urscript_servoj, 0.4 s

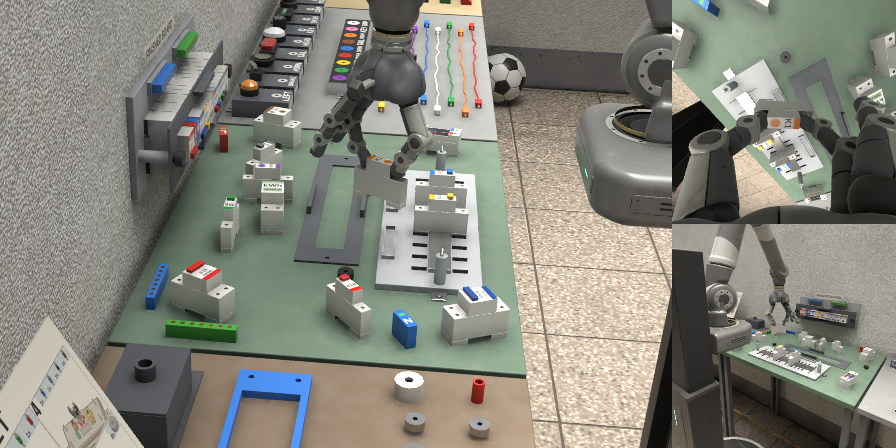R joints 17 12 21 129 -19 46 28, 463 17 180, 2 0 -100, 86 -51 2, 37, tips 0 -32 175, 30 99 175, 0 28 177, -30 107 171. Torso joints 821. Camera 417 1530 837, 7 -89 -45, -100 -9 4
servoj([0.2945, 0.2007, 0.3643, 2.2443, -0.3274, 0.8029, 0.4813])
rq_move(194)
set_thumb([0.000, -0.032, 0.175])
set_index([0.030, 0.099, 0.175])
set_middle([0.000, 0.028, 0.177])
set_ring([-0.030, 0.107, 0.171])
set_torso([0.821])

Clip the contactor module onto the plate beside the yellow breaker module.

servoj([0.5072, 0.0287, 0.3212, 2.3874, -0.2253, 0.8272, -0.2633])
rq_move(219)
set_thumb([0.000, 0.000, 0.162])
set_middle([0.000, -0.018, 0.153])
